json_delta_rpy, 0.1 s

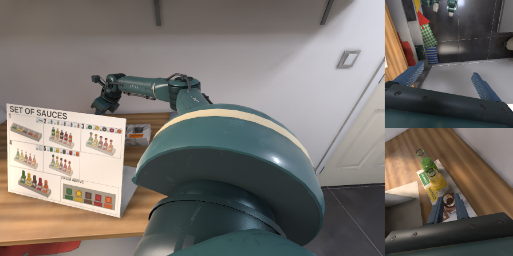R 596 -614 996, 65 -3 -76, -4 -100 0, 24. L 459 189 1254, 0 0 -100, 0 100 0, 110. Base. Head -76 36. Camera 51 -85 1398, 20 -78 -59, -97 -25 0

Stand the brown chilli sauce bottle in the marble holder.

{"right": {"grip": 0.38}}
